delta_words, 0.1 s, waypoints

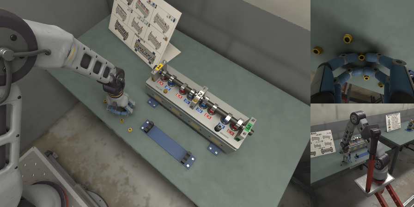R -166 760 319, -1 99 -11, 99 -1 -14, 12, tips 19 -15 130, 18 13 130, -18 8 131, -18 -8 131. Base. Camera 1639, -1 91 42, 100 1 0

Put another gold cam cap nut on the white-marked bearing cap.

R down 1 tipaway 0 close 12t500507498i500490496m500492495r500508495 B500500500
